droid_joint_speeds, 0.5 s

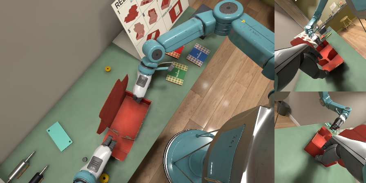R joints 85 44 -88 96 111 -48 -51, 500 -95 27, 1 14 -99, 3 99 14, 0, tips 15 40 124, 16 60 125, 7 46 63. L joints 60 44 -44 94 104 -72 -55, 511 150 79, 1 -27 -96, -4 96 -28, 41, tips 16 -16 124, 21 -78 126, 5 -65 111. Torso joints 221. Base. Camera 417 109 770, 13 -29 -95, -91 -42 0

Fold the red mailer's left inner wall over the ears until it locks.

[0.00, 0.00, 0.00, 0.00, 0.00, 0.00, 0.00, 1.00, 0.000, 0.000, 0.000, 0.000, 0.000, 0.000, 0.000, -0.002, -0.001, -0.03, -0.02, -0.01, -0.05, 0.01, -0.02, -0.10, 0.56, 0.000, 0.000, 0.000, 0.000, 0.000, 0.000, 0.000, -0.009, 0.010, 0.000, 0.000, 0.000, 0.000]
